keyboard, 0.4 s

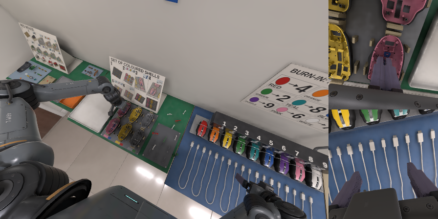R 423 648 -107, 14 94 31, 91 0 -42, 94. L -303 749 333, 0 100 0, -90 0 43, 4. Base. Head 25 66. Camera 794, 0 91 41, 100 0 0

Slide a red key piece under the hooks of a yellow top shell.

L> r10 z3
